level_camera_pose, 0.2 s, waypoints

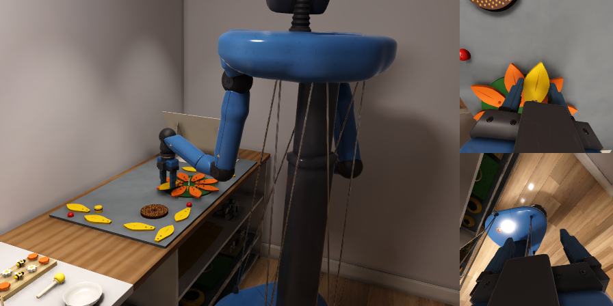R 364 759 1764, 0 100 0, 91 0 40, 94. L -255 717 1667, -1 100 0, -77 0 63, 51. Base. Camera 1527, 1 32 95, 100 -4 0
R591690691500600500591500540094 L436679667499600500423500563051 B500500500

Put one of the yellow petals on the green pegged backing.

L439680669500600500428500570041
